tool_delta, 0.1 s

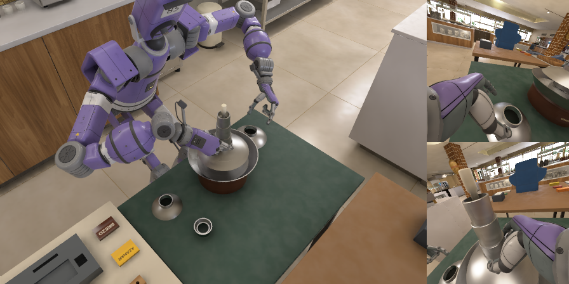R 18 791 719, 47 69 55, 75 2 -66, 35, tips 15 15 124, 15 86 126, 6 46 62, -10 44 56. L 178 894 952, -48 69 -54, -75 0 66, 53, tips 15 0 124, 15 -93 125, 6 -44 74, -10 -40 66. Base. Camera 977, -1 74 67, 100 1 0

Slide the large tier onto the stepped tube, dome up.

R500500500500500500485t500514498i502487499m500500500r500500500 L500500501t500500500i500500500m500500500r500500500 B500500500
